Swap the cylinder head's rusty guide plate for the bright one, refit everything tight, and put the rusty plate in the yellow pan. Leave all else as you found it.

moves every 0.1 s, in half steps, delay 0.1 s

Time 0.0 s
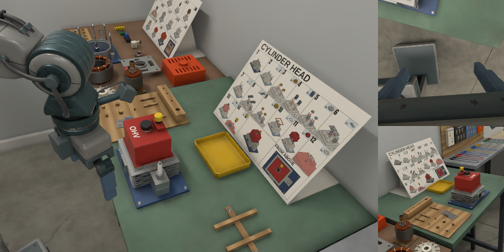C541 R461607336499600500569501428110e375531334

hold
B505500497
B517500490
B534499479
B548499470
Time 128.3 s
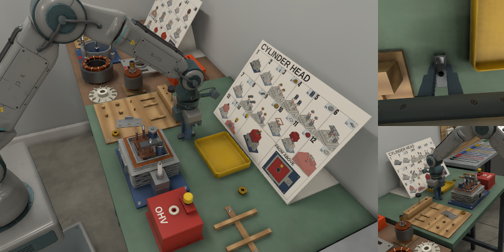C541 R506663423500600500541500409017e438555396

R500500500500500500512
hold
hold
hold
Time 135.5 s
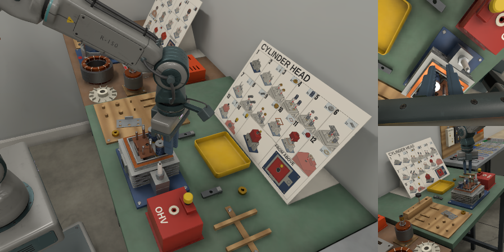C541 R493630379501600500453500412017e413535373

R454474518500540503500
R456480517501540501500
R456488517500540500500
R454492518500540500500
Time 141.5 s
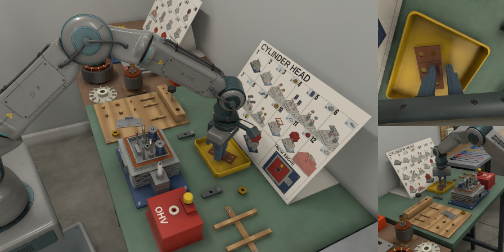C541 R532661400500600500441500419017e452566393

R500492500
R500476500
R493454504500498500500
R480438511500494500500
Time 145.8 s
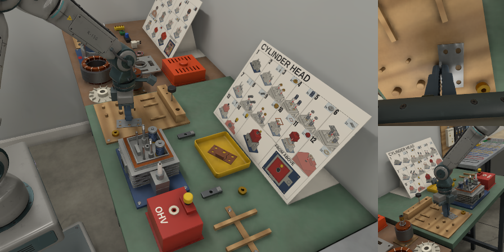C541 R457659440500600500517500401003e408541395

R505442490500490500500
R506438480500480500500
R508444471500472500500
R510456464499464499500
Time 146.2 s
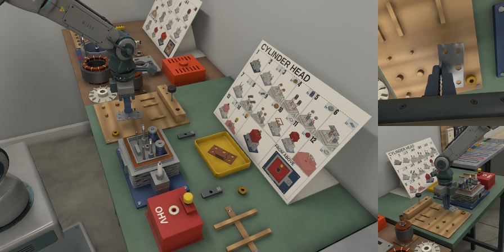C541 R458647436500600501529501404003e405537387

R510466461497462500500
R511466459499460501500
R513466461500462500500
R513464461500462500500
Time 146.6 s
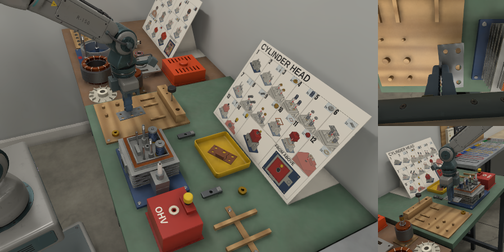C541 R460640428500600500554500416003e404534379

R513466461499462499500
R513466461497460500500
R513466461500460500500
R511464462500460500500
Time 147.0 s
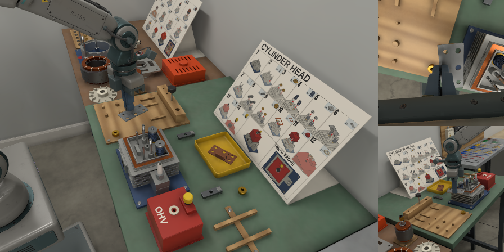C541 R463633421500600500575500434003e402532372

R511464459500462500500
R511466459499462499500
R511470459500462500500
R511474462500462500500
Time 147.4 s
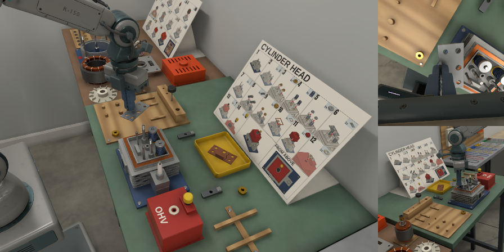C541 R465626412500600501590500457003e399531366

R511480462499462501500
R513484461497460500500
R513484461499460499500
R511484459499462499500
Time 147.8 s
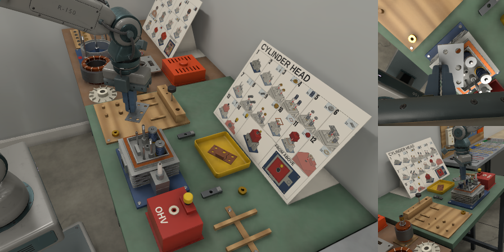C541 R467623405500600500599500483003e397530363

R510486461500462500500
R511486462500462500500
R513486461500462500500
R513484461499460499500
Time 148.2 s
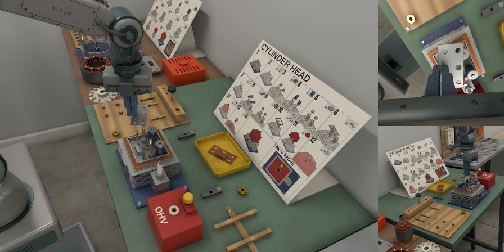C541 R470620397500600500600500510003e395530360

R513484461500460500500
R511488462500462500500
R510508466500468500500
R505528476497476500500
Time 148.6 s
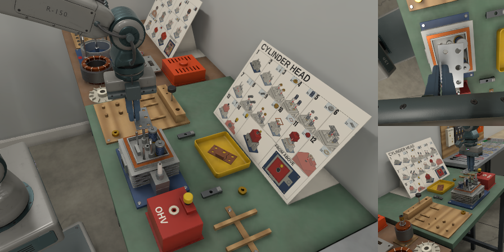C541 R472618389500600501593500536003e395530358

R505538487497488500500
R503534497500496500500
R500520500
hold
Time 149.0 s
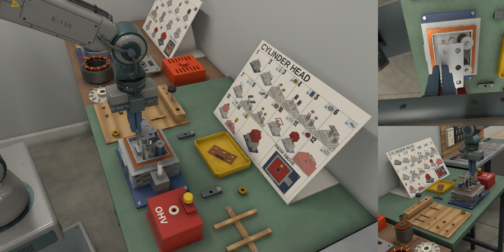C541 R472625388500600500591500541003e397530360

R500500500
hold
hold
R500504500
R499508499
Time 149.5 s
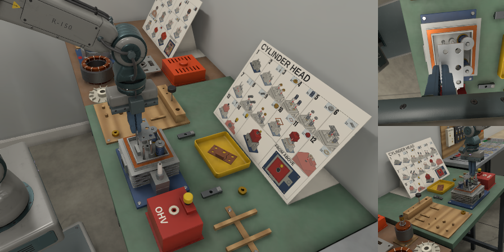C541 R472625388500600500591500541003e397530360

R499512499499498501500
R497512500
R499510501
R500510500
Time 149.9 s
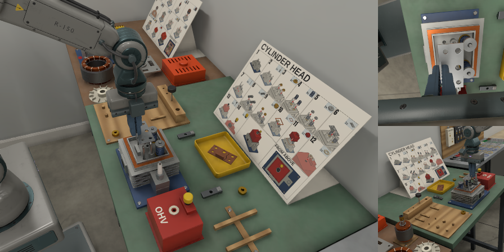C541 R472628387499600499591501541003e398530361

R501510499
R500512500
R500510500
R500510500
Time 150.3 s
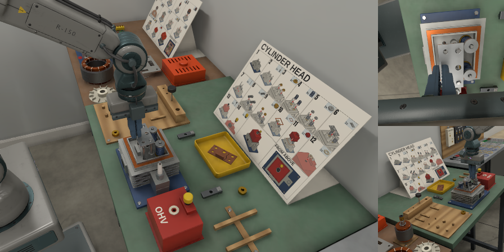C541 R472630387499600499591501541003e399530361

R500512500
R500512500
R500510500
R500510500
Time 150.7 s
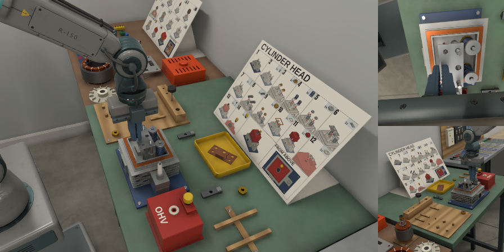C541 R472632387499600499591501541003e400531362

R500510500
R500510500
R500510500
R500512500
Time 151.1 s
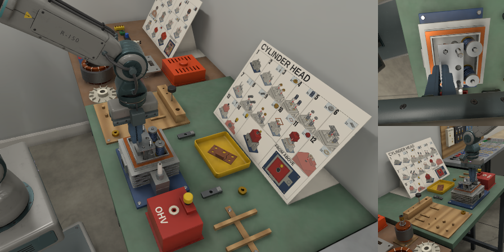C541 R472634387499600499591501541003e401531363

R500512500
R500512500
R500510500
R500510500
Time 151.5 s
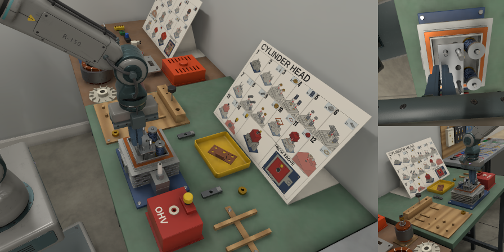C541 R472637387499600499591501541003e402531364

R500510500
R500510500
R500510500
R500512500
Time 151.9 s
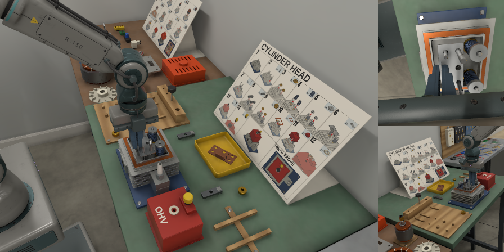C541 R472639388499600499591501541003e403531365

R500512500
R500510500
R500500500
hold
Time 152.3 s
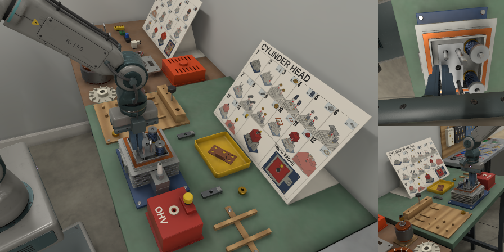C541 R472640388499600500591501541003e403531365

hold
hold
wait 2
R500500500500500500514
hold
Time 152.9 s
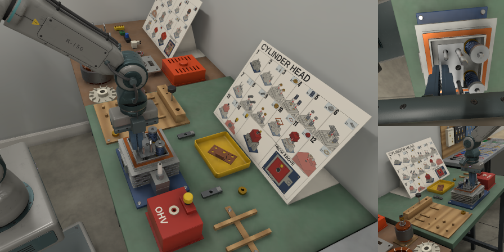C541 R472640388499600500591501541017e403531365

hold
hold
R500494500
R499478499
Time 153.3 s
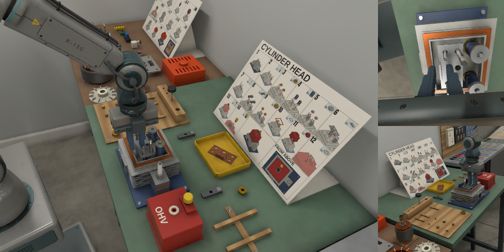C541 R472640388499600500591501541017e403531365

R501454499
R504428499500504500500
R512424495501510501512
R526448490500522500500
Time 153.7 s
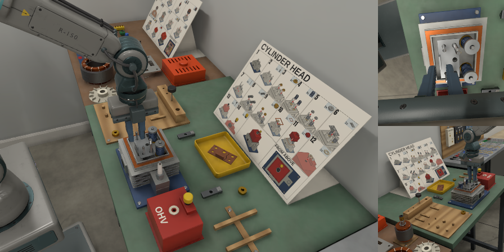C541 R473628387499600500592501539029e398530361

R539478483500534500500
R544496483500538500500
R544502483500538500500
R543504484500538500500
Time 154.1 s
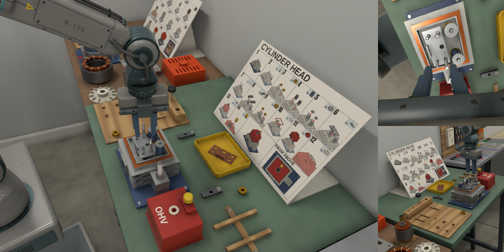C541 R481625384499600500599501515029e403531364

R544506483499538499500
R543508484500538497500
R542510483501538499500
R544516483500538500500
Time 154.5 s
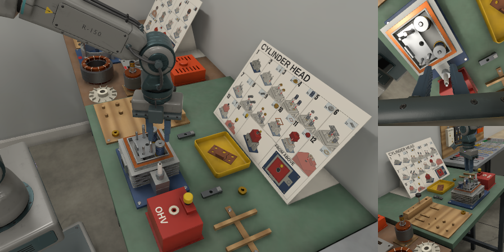C541 R490626381500600500599500488029e410533368

R544520483500538500500
R544524483500538500500
R543524482501538499500
R542526483500536500500
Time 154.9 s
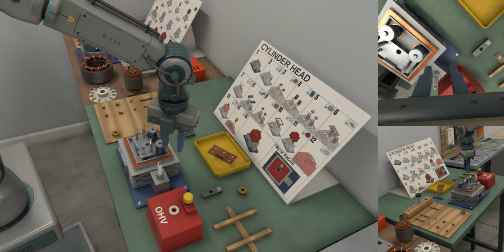C541 R499631377500600500592500462029e419537372

R543526484500536500500
R544526483499538499500
R544526483499538499500
R543524484501538499500
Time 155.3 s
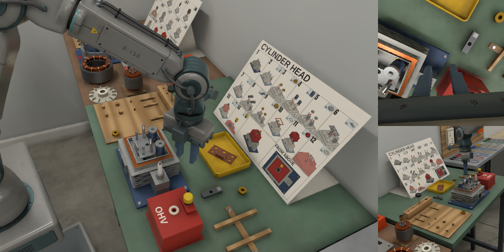C541 R508636374500600500579500439029e427541376

R542524483501538499500
R543526482500538500500
R543526484500536500500e545532521
R544526483500536500500
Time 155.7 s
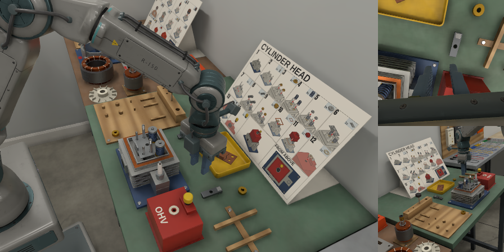C541 R517642370500600500560500420029e437547379

R540528484500536500500
R533540488500530500500
R523546492500520500500
R511542498
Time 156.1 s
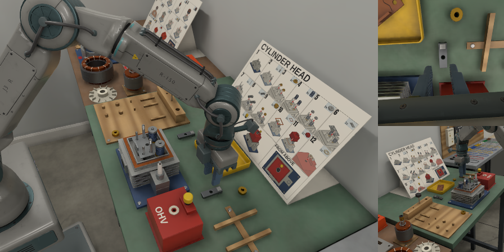C541 R523649368499600500542500409029e445554381

R503530497500504497500
hold
R499504499
R501500501500498500500
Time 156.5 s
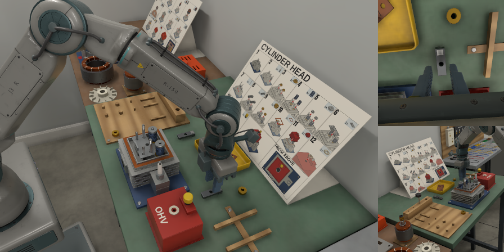C541 R524653367500600500540500409029e446555381

hold
hold
R499510499
R500522497
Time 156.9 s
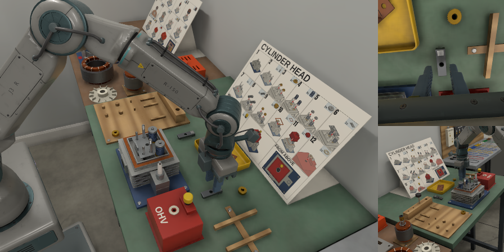C541 R524654367500600500541500409029e446555381

R501536499
R500540500
R499534501
R500524500
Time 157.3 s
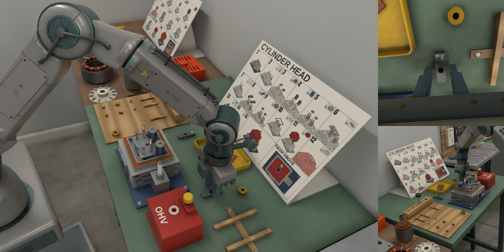C541 R524661367500600500541500409029e449558382

R500512500
hold
hold
R500500500500500500479
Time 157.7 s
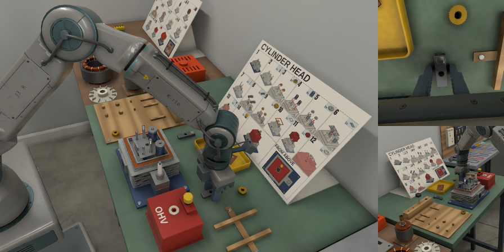C541 R524663367500600500541500409029e450558382

hold
hold
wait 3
R500482500
R497462500
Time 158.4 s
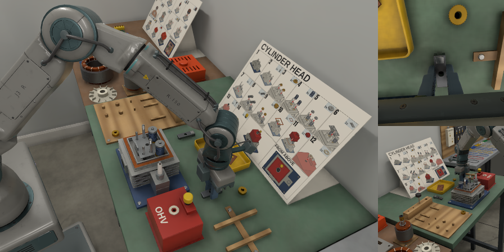C541 R524662367500600500541500409017e449558382

R486438505
R468428513
R444424522
R427428527
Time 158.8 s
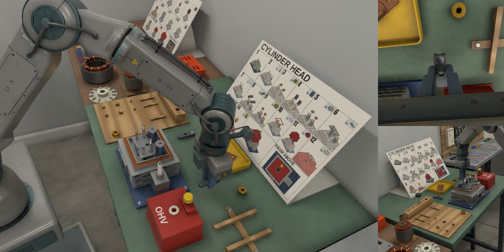C541 R518648370501600500541500409017e440550381

R418432533e412446497
R418434533
R418434533
R420432531
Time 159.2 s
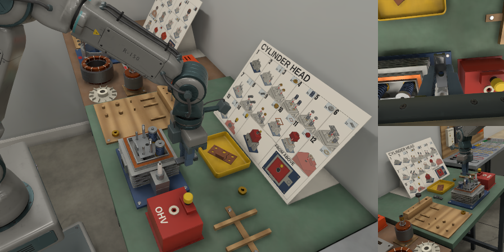C541 R502635376501600500541500409017e421539378

R418432533
R420438531
R431464526
R450494520
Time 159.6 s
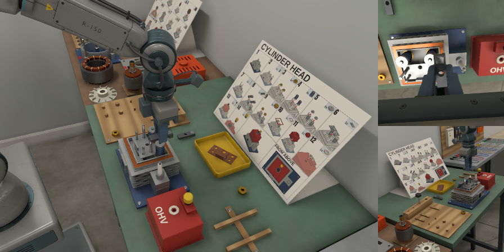C541 R486623382501600500541499409017e404532368

R474520513
R490528507
R500520500
hold
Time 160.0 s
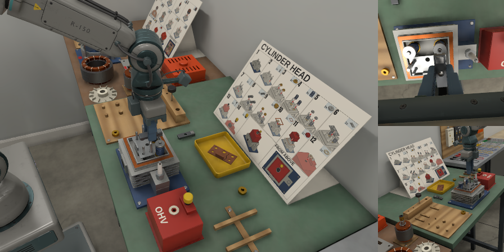C541 R482627384500600500541500409017e403532368

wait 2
R500500500
R500504503501500501500
R500508503
R501510501
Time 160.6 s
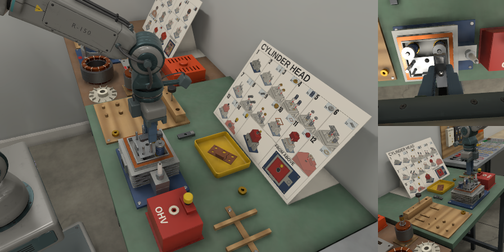C541 R482628384500600500541500409017e404532369

R500510500
R500510500
R500512500
R500512500
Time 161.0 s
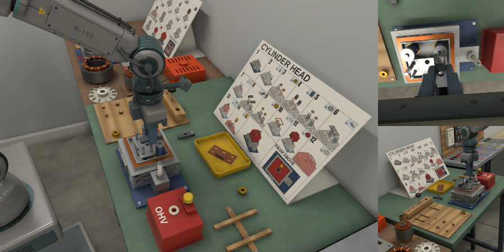C541 R482630384500600500541500409017e405532370

R500510500
R500510500
R500512500
R500512500
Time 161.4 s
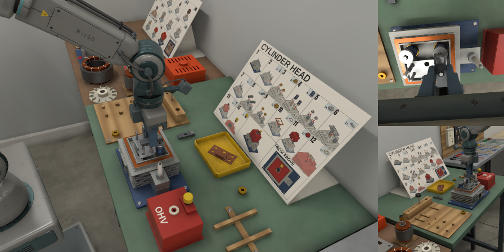C541 R482632384500600500541501409017e406533370

R500510500
R500510500
R500510500
R500500500
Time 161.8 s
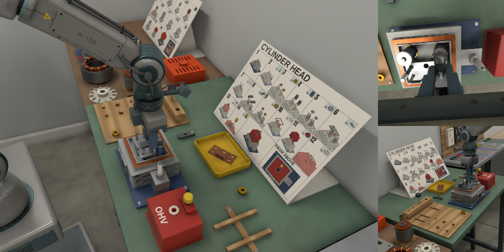C541 R482634384500600501541500409017e406533371

hold
hold
hold
hold
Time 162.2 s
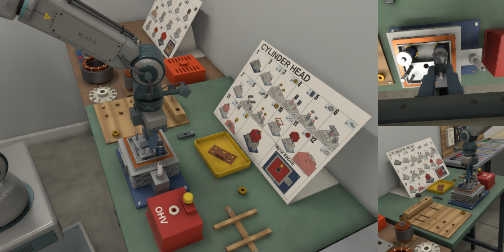C541 R482634384500600500541500409017e406533371

hold
R500500500500500500512
hold
hold
R499490499
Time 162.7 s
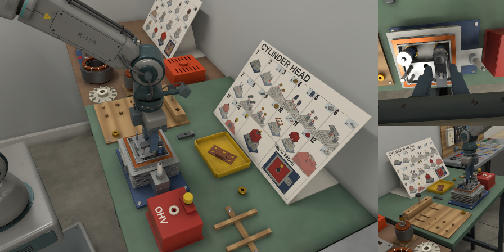C541 R482634384500600500541500409029e406533371

R499474499
R505458509
R515450525
R528470548
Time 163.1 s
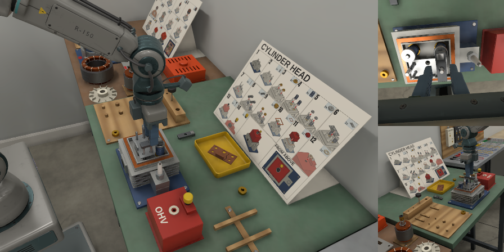C541 R484627386500600500541500409029e405532369

R539504568
R548534581
R550546582
R548550581
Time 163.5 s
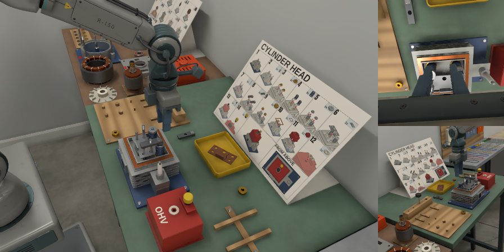C541 R492631401499600500541500409029e414537382

R548552578
R548554578
R547552577
R539554568
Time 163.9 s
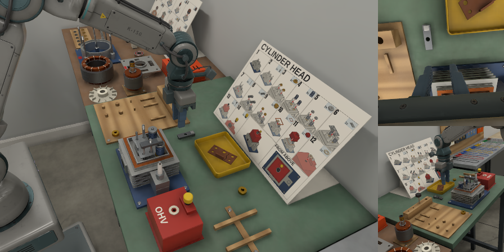C541 R502641417499600500541500409029e425547395

R528558550
R517554527
R508542512
R501524501
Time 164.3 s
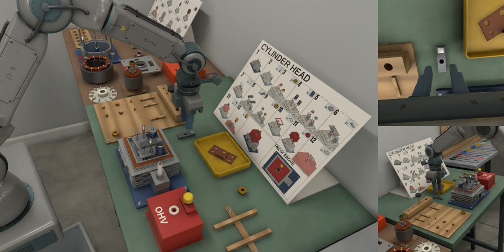C541 R506652424499600500541500409029e431554401

hold
hold
hold
R499512499499500499500e498506510
R500524497e502510514
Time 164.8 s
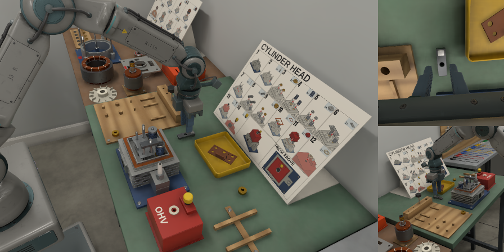C541 R506653424500600500541501409029e431554401

R501536499
R501538499
R499534499
R500524500
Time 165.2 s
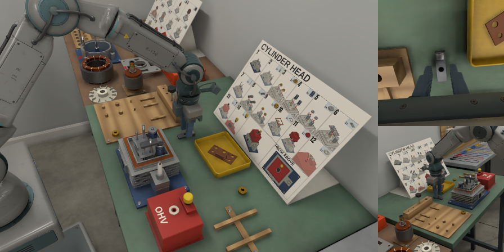C541 R506661423500600500541500409029e433557404

R500512500
hold
R500500500
R500500500500500500479
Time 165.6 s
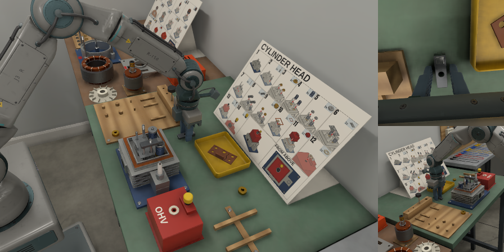C541 R506663423500600500541500409029e434557404

hold
hold
hold
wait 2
R500482500
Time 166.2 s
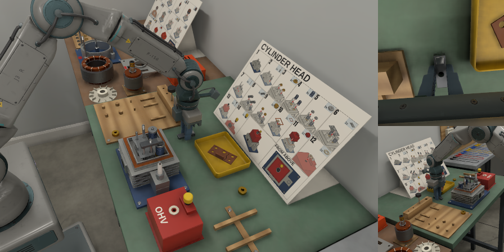C541 R506663423500600500541500409017e434558404

R499464499
R490442490
R477430478
R460424466
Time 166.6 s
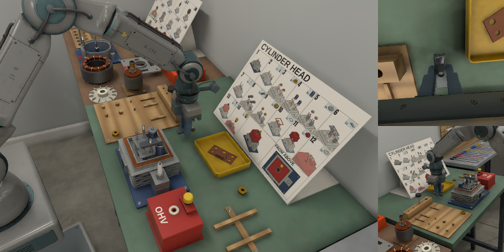C541 R504653422500600500541500409017e429552400

R449422457
R445424453
R444424451
R442428450
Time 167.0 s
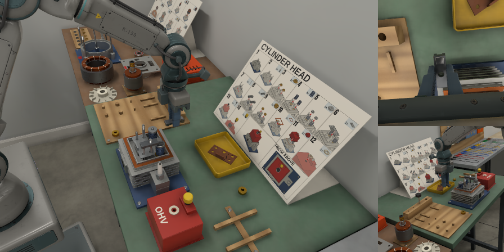C541 R494637413501600500541500409017e417541389

R441430448
R438434446
R438440446
R448470456
